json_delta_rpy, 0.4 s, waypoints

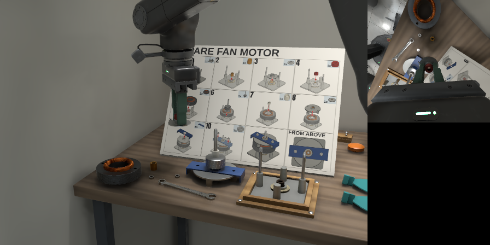R 354 495 127, 0 0 -100, 76 65 0, 21. Base. Camera -423 157 383, 88 37 -30, 38 -92 -2

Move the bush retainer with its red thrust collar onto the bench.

{"arm": {"position": {"x": 3.4, "y": 15.5, "z": -80.9}, "rotation": {"roll": 0.4, "pitch": -0.1, "yaw": 0.0}, "grip": 0.00}}
